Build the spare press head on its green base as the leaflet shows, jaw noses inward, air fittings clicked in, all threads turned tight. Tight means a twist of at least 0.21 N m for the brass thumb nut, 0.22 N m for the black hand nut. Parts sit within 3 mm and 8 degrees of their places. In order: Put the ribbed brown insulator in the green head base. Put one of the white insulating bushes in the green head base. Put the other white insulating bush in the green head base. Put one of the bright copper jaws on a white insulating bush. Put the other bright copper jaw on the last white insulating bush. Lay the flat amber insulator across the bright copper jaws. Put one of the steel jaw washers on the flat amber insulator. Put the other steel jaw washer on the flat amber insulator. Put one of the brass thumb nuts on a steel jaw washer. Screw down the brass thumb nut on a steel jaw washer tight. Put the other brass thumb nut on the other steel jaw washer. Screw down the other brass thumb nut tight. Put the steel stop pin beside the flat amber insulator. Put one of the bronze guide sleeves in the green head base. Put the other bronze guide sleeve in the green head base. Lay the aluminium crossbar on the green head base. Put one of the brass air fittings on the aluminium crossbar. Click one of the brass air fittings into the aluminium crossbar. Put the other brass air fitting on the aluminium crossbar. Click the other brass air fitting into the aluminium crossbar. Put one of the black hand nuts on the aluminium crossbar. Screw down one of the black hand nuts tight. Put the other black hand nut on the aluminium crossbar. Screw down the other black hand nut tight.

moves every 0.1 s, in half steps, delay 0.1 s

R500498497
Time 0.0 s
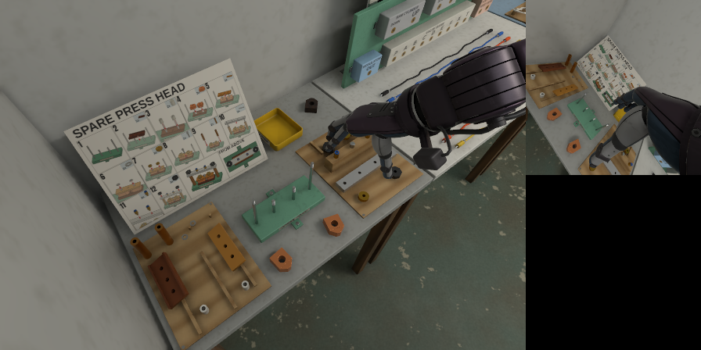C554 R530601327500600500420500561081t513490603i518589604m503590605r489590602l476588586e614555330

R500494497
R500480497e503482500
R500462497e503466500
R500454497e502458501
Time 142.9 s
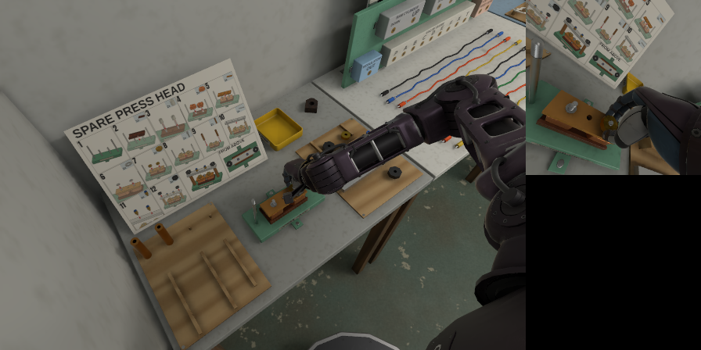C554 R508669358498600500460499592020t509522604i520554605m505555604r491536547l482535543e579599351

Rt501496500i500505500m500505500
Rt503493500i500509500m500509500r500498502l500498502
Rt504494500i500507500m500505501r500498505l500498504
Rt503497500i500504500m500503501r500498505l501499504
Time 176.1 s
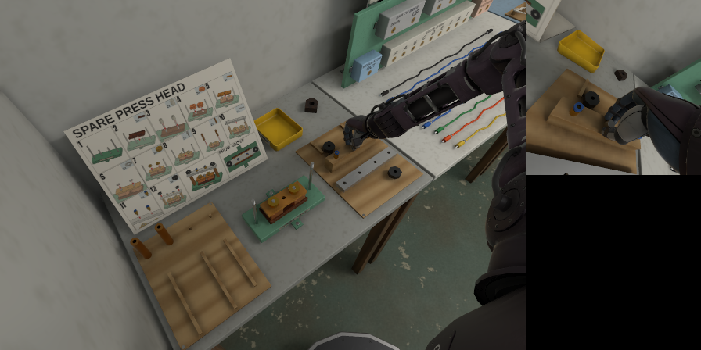C554 R550673396500600500465500594011t513526605i520548605m506550606r492534556l482533550e592575352

Ri500495500
Rt500503499i500499499m500498499
Rt500506499i499499499m500497499r500500498l500500498
hold
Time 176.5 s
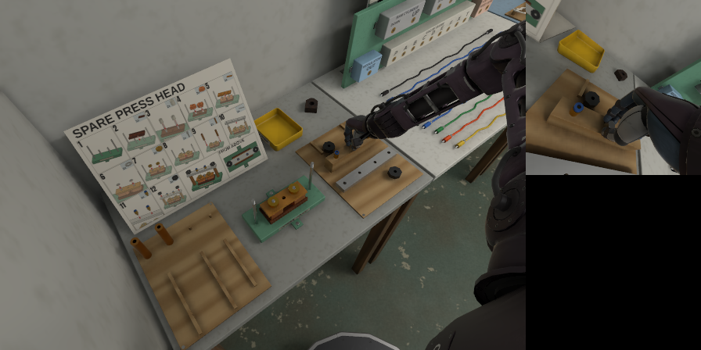C554 R550673396500600500465500594009t513526604i520545605m506550605r492534556l482533550e592575352

Rt500504499r500500497
Ri500498499m499497499l500500498
Rt500505499i500497499m499496498r499500498
Rr499500498l501500498
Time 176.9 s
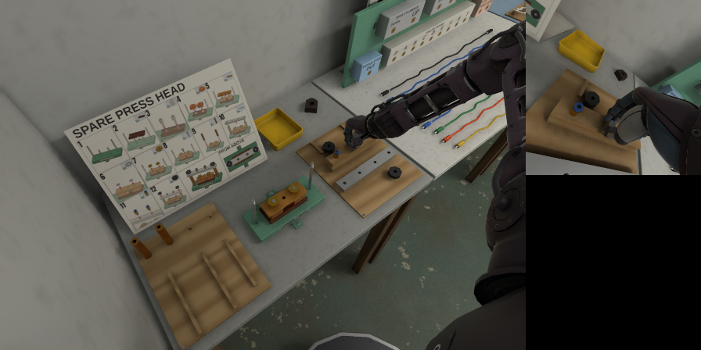C554 R550673396500600500465500594007t513527604i520545605m505549605r492534552l482533548e592575352

Rl501501498
Rt500506499r500501498
R498486499m500496499l500501499
R498462499l500501499
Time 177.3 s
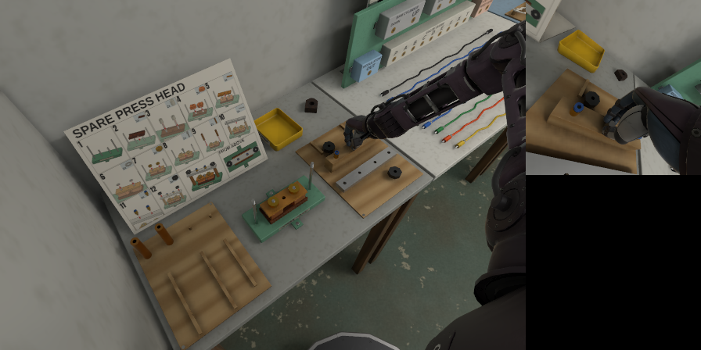C554 R550673396500600500465500594006t513528604i520544605m505549605r491534550l482534546e592575352

R497428497t500507498m500495498r500501499
R495396493500498500500i499498500m500494498
R483382483500494500500
R466380469500490500500t500507497i499497499r500500499l500500499
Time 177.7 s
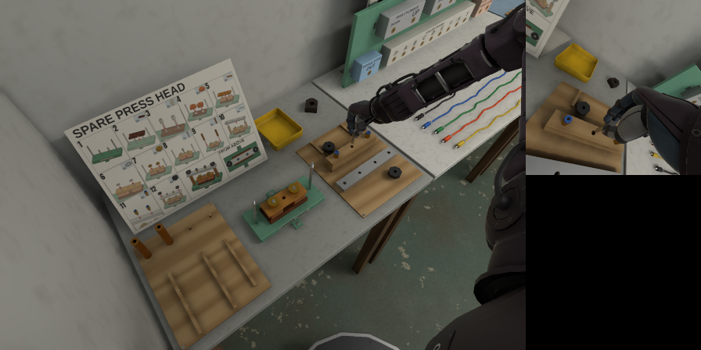C554 R550657395500600500465500593006t513528604i520544605m505549606r492535549l482535545e594564351

R446396450498484499500t500508498m500494497
R424422432498478499500l500500499
R409452419499472502500i500498499r500501499
R402478414499470502500
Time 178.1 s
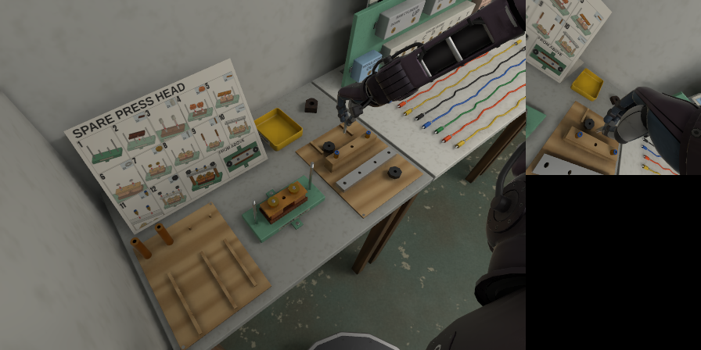C554 R537638384500600501453500588005t513528605i520543605m505549606r492535548l482535544e593547347

R399492411500468500500
R399498411500468500500
R404508415499470502500
R413522423499474502500
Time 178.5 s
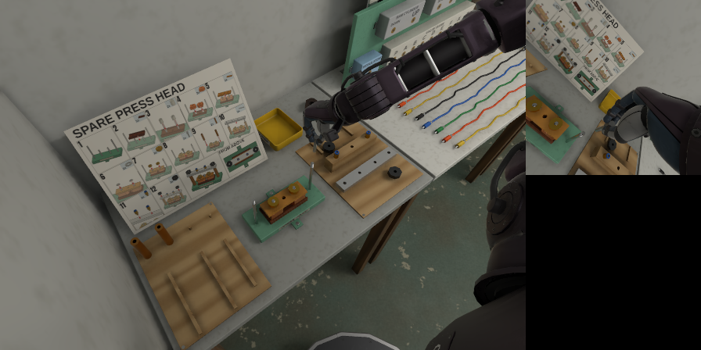C554 R517636367500600501435500576005t513528605i520543605m505549606r492536548l482535544e591554351

R429540436500480500500
R444558448500484500500
R459570461500488500500
R472574474500492500500t499508497i499499500
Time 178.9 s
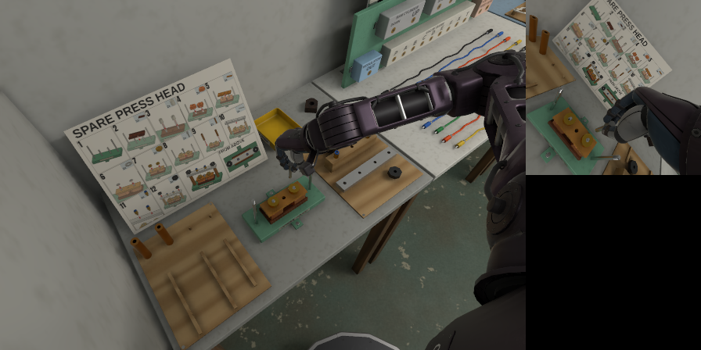C554 R504645355501600500425500566005t513528605i520543605m505549606r492536548l482535544e588589351

R484568484
R494558492502498501500
R498540496t499507498
R500520497500498500500t500505499i500499500
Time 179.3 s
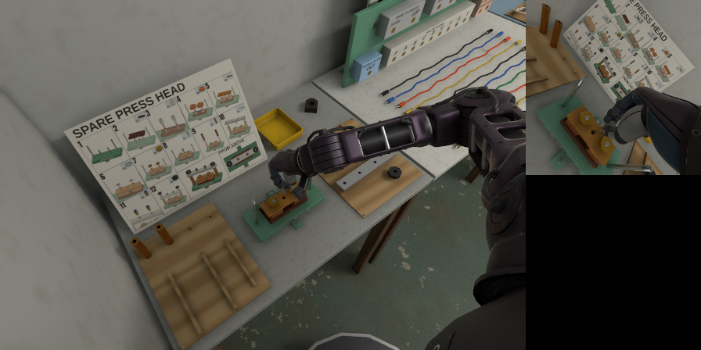C554 R501658353501600501423500564006t512528604i520544605m505549606r492536548l482535544e585603347

Rr500499501l501500501
hold
Rt500507498
hold
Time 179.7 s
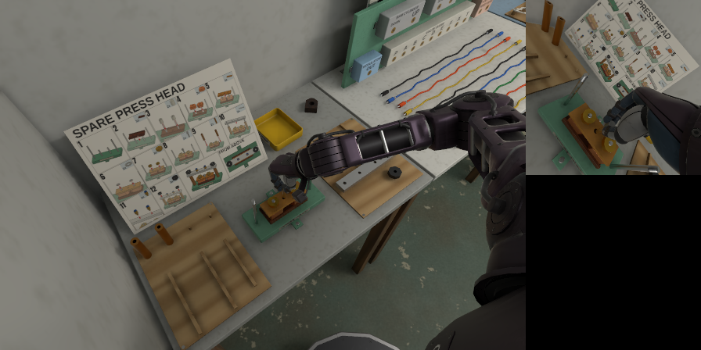C554 R501660353501600500423500563006t512527605i520543605m505549605r492535549l482535544e585604346

R498498499500500503500
R497500497
R500504497
R500508497
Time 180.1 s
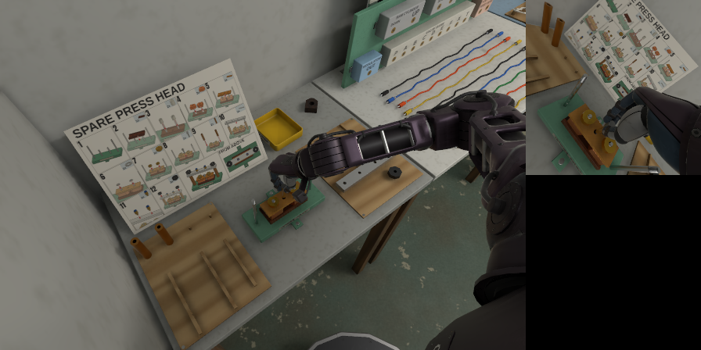C554 R500660353499600500423499563006t512528604i520543605m505549605r492535549l482535545e585604346

R498510499
R498512499
R500512497
R500510497
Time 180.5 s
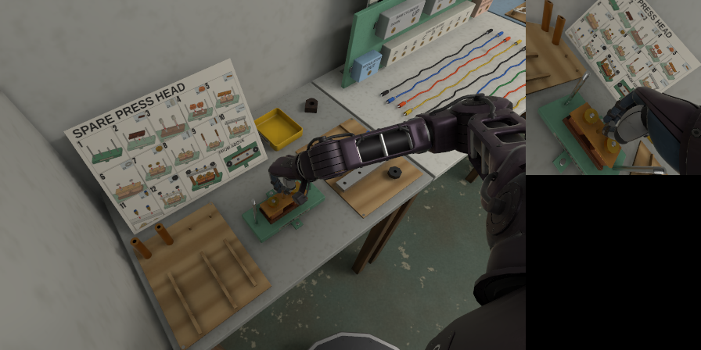C554 R500662353499600500423499563006t512528604i520543605m505549605r492535549l482535545e585605346

R500510497
R500510497
R500512497
R498512499
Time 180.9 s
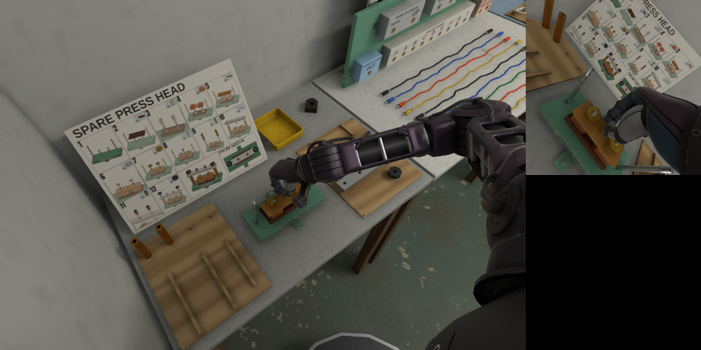C554 R500664352499600500423499564006t512528604i520543605m505549605r492535549l482535545e585607345

R498510499
R498510499
R501510498
R500510497
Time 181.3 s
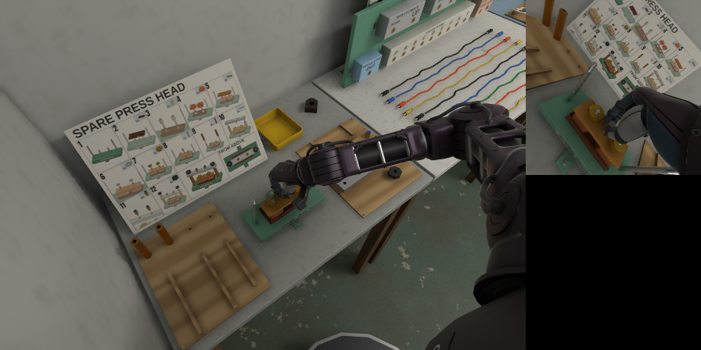C554 R500667352499600500423499563006t512528604i520543605m505549605r492535549l482535545e585608344

R500510497
R498510499
R498510499
R498510499
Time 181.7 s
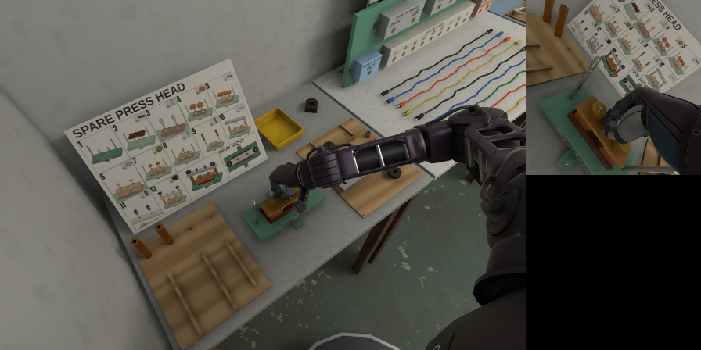C554 R500669352499600500423499563006t512528604i520543605m505549605r492535549l482535545e585610343

hold
hold
R500500497t500508498
hold
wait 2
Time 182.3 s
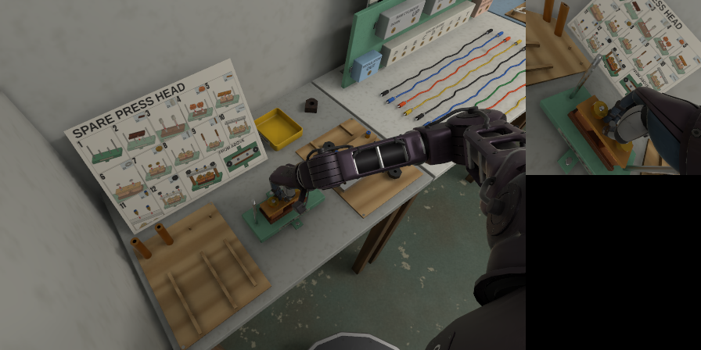C554 R500670352499600500423499563006t513528605i520543605m505549605r492535549l482535545e585610343

R498500499
hold
Rt500504499m500497499
Rt500501500i500500499m500499500
Rt500498500i500502500m500502500
R500500497t500496500i500505500m500504500
Rt500493499i500513500m500508499r500500501l500500501
Rt500495500i501514500r500500503
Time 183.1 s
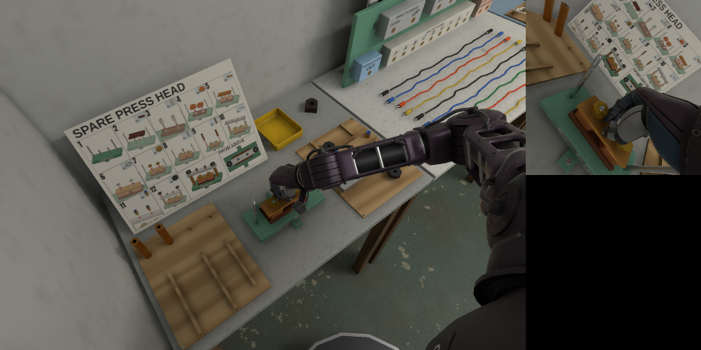C554 R500670352499600500423499564012t513525605i520546605m505552606r492535549l482535545e585610343

Rt500498500i500508500m500503500
Rt500501500i500502500r500500503l501498503
Rm500499500
Ri500499500
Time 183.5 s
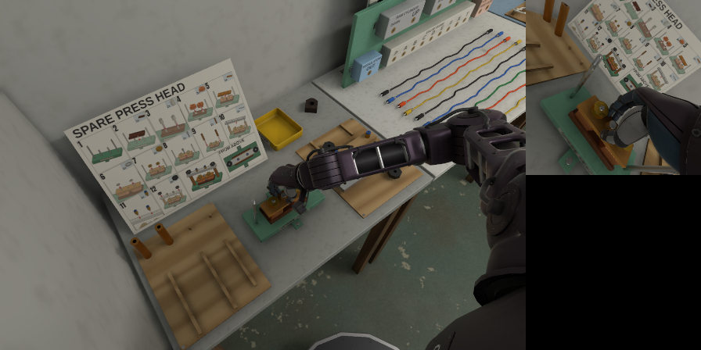C554 R500670352499600500423499563022t513522604i520557605m506557605r492535552l482533547e585610343

Rr500500502l500500502
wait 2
R498476499t500495500i500505500m500505500r500499501l500500501
R494448498500498500500
R481414495500492500500
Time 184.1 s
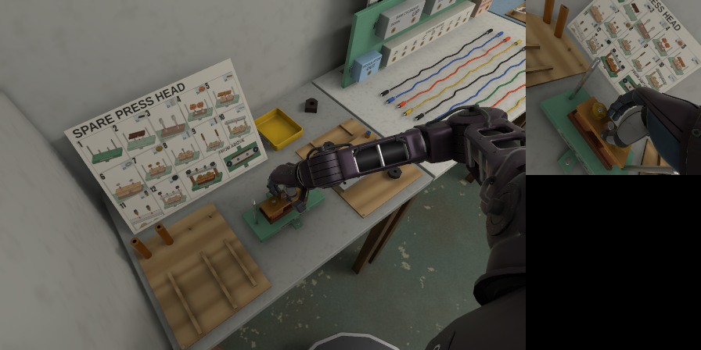C554 R500667352499600500423499563026t513520604i520559605m506559605r492534555l482533550e585610343

R462398487500484500500t500498500
R427408476500470500500
R396438466500458500500
R375478459498448499500
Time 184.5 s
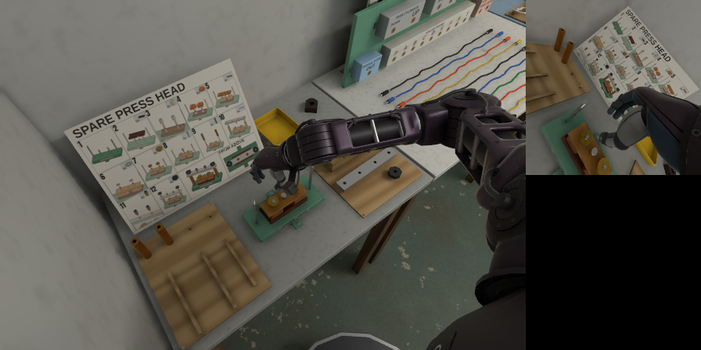C554 R490649349499600500414499551031t512518604i520561605m506561605r492534555l482533550e580605348

R368506456498446499500
R365520456500444500500
R368526456502444501500
R372526457502446501500
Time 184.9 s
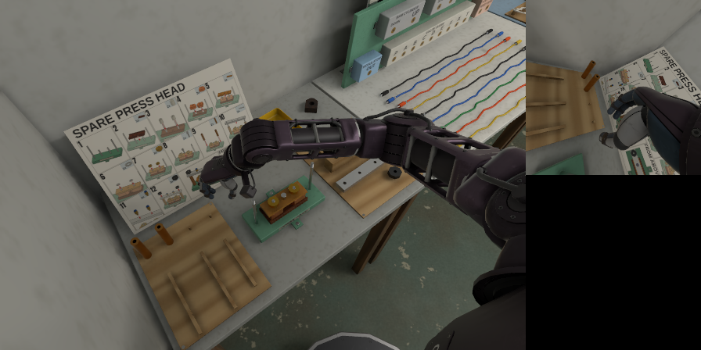C554 R463650341500600500401500515031t512517604i520561605m506561605r492534555l482533550e556613345

R374526458500448500500
R381526461500452503500
R394526464500456503500
R422524472502468501500
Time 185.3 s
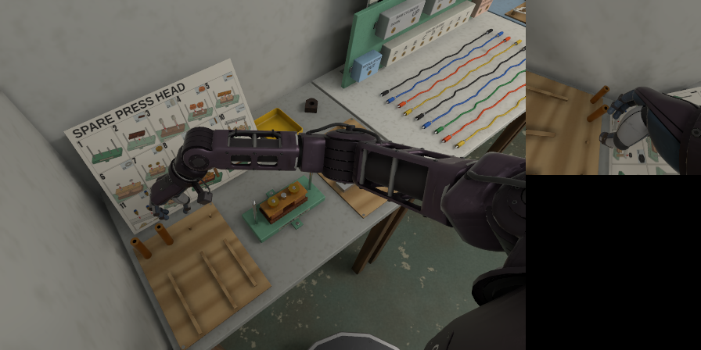C554 R438655333500600499402500478031t512517604i520561605m506561605r492534555l482533550e529612337

R448520481502478501500
R476514491
hold
hold
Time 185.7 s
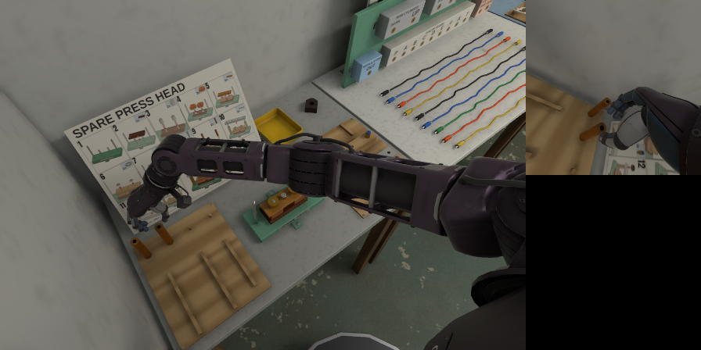C554 R428658330500600500406500465031t512517604i520561605m506561605r492534555l482533550e514609328

hold
hold
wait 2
R503500497
hold
